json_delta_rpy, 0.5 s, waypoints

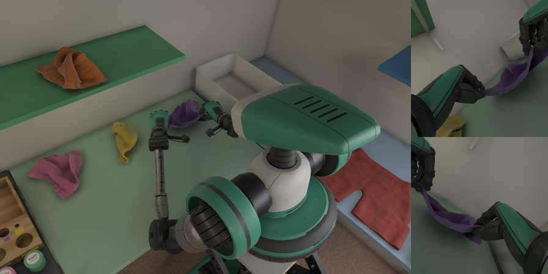R 575 -207 81, 62 -7 -78, 77 -11 63, 0, tips 16 38 125, 21 52 126, 4 52 126, -13 47 121, -27 49 110. L 632 -40 82, 50 -39 -77, -63 44 -64, 0, tips 14 -38 125, 20 -52 126, 3 -49 127, -13 -47 121, -28 -49 109. Base. Camera -160 515 1015, 48 -50 -72, -65 -76 9

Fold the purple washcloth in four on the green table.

{"right": {"position": {"x": -31.1, "y": 11.5, "z": 64.3}, "rotation": {"roll": 0.6, "pitch": 6.5, "yaw": 6.7}, "thumb": {"thumb_x": 0.9, "thumb_y": 21.9, "thumb_z": -8.0}, "index": {"index_x": -1.0, "index_y": -12.9, "index_z": -4.9}, "middle": {"middle_x": 0.6, "middle_y": -7.0, "middle_z": -3.4}, "ring": {"ring_x": 0.0, "ring_y": -0.1, "ring_z": -0.1}, "little": {"little_x": -0.4, "little_y": 0.5, "little_z": 0.0}}, "left": {"position": {"x": -49.3, "y": 19.7, "z": 64.0}, "rotation": {"roll": 4.1, "pitch": 5.2, "yaw": 8.2}, "thumb": {"thumb_x": 2.9, "thumb_y": -22.9, "thumb_z": -8.6}, "index": {"index_x": 0.4, "index_y": 11.1, "index_z": -4.2}, "middle": {"middle_x": 1.2, "middle_y": 7.1, "middle_z": -3.5}, "little": {"little_x": 0.0, "little_y": -0.5, "little_z": -0.1}}, "base": {"forward": -0.1, "left": 0.1, "turn_left": 0.0}}
